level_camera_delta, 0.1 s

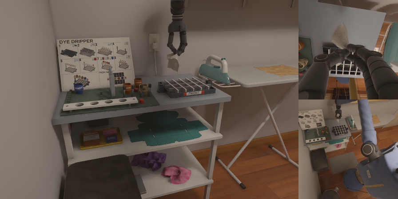R 166 214 1231, 4 100 1, 94 -4 34, 0, tips 0 -8 176, 15 5 178, -15 6 178. Base. Camera 402, 0 39 92, 100 0 0

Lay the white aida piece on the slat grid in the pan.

R533498468501502496500t500526485i500481490m500478489 B500500500
